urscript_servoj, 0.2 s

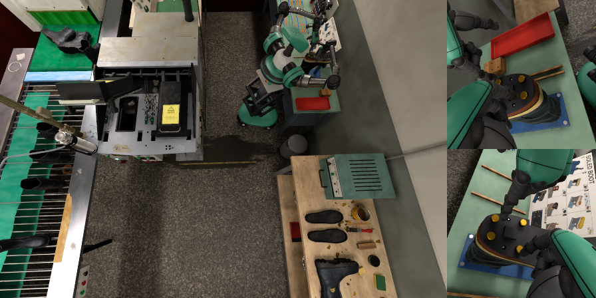R joints 135 49 -96 120 113 -74 23, 375 -65 1108, -15 -17 -97, 62 75 -23, 66, tips 15 -13 123, 18 93 127, 7 44 74, -10 40 66, -22 39 59. L joints 130 50 -94 114 127 -79 -24, 375 92 1110, -1 23 -97, -1 97 23, 73, tips 15 12 123, 18 -108 123, 6 -43 74, -10 -40 66, -21 -39 59. Torso joints 227. Base. Camera -930 -908 2448, 11 25 -96, 93 -38 1
servoj([2.3533, 0.8483, -1.6726, 2.0994, 1.9688, -1.2997, 0.3966]) # right
rq_move(80) # right
set_thumb([0.015, -0.013, 0.123]) # right
set_index([0.018, 0.093, 0.127]) # right
set_middle([0.007, 0.044, 0.074]) # right
set_ring([-0.010, 0.040, 0.066]) # right
set_little([-0.022, 0.039, 0.059]) # right
servoj([2.2740, 0.8780, -1.6450, 1.9832, 2.2153, -1.3779, -0.4266]) # left
rq_move(61) # left
set_thumb([0.015, 0.012, 0.123]) # left
set_index([0.018, -0.108, 0.123]) # left
set_middle([0.006, -0.043, 0.074]) # left
set_ring([-0.010, -0.040, 0.066]) # left
set_little([-0.021, -0.039, 0.059]) # left
set_torso([0.227])
set_base([0.000, 0.000, 0.0000])

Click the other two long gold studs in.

servoj([2.3396, 0.8307, -1.6973, 1.9635, 1.9878, -1.3342, 0.2689]) # right
rq_move(75) # right
set_index([0.017, 0.099, 0.126]) # right
set_middle([0.007, 0.044, 0.075]) # right
set_ring([-0.010, 0.041, 0.065]) # right
set_little([-0.021, 0.039, 0.059]) # right
servoj([2.2487, 0.7687, -1.6522, 1.8054, 2.2097, -1.4087, -0.4940]) # left
set_index([0.016, -0.107, 0.123]) # left
set_little([-0.021, -0.040, 0.059]) # left
set_torso([0.228])
set_base([0.000, 0.000, 0.0001])
